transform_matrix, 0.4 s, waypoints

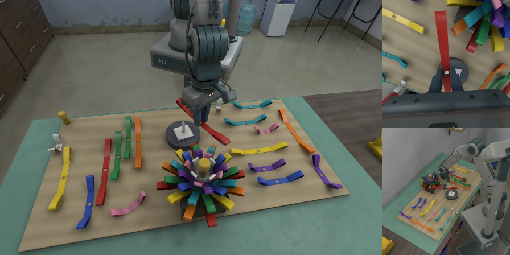R 468 209 132, 0 0 -100, 87 -49 0, 17. Base. Camera 866 318 545, -64 -22 -74, -36 93 4
matrix: 0.487 0.874 0.002 0.468 0.874 -0.487 0.004 0.209 0.004 -0.001 -1.000 0.132; gripper: 0.017
base: 0.000 0.000 0.000

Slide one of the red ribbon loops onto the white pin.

matrix: 0.684 0.729 -0.004 0.454 0.729 -0.684 0.001 0.151 -0.002 -0.003 -1.000 0.111; gripper: 0.013
